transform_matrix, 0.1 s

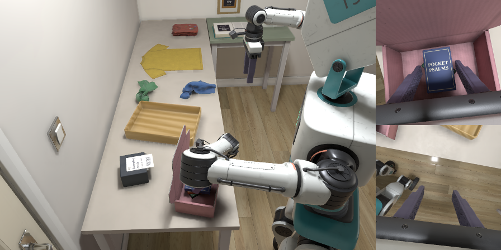R 381 -330 334, 0 0 -100, 44 -90 0, 66. L 448 85 59, 40 8 -91, 20 -98 0, 79. Base. Camera 178 733 988, 32 -68 -66, -92 -40 -3
right matrix: 0.899 0.437 0.004 0.381 0.437 -0.899 0.000 -0.330 0.004 0.002 -1.000 0.334; gripper: 0.066
left matrix: 0.895 0.199 0.400 0.448 0.182 -0.980 0.081 0.085 0.408 0.000 -0.913 0.059; gripper: 0.079
base: 0.000 0.000 0.000

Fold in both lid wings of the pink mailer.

right matrix: 0.899 0.437 0.005 0.381 0.437 -0.899 0.000 -0.330 0.004 0.002 -1.000 0.334
left matrix: 0.895 0.200 0.400 0.447 0.182 -0.980 0.081 0.085 0.408 0.000 -0.913 0.092
